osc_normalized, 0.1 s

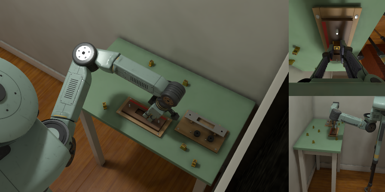R 611 -101 53, -7 39 -92, -99 -16 0, 17. Base. Camera 104 -564 1195, 40 39 -83, 68 -73 -2

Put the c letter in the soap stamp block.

[0.000, -0.002, 0.009, 0.000, 0.000, 0.000, 0.82, 0.000, 0.000, 0.000]
